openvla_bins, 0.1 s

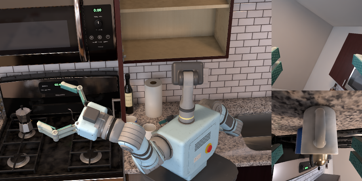R 121 223 2256, -79 34 52, -32 50 -80, 114. L -225 37 1027, -93 -36 8, 35 -80 48, 120. Camera 1435, -3 -86 -51

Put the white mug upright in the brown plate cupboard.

119 131 132 128 127 128 242 128 128 128 128 128 128 255
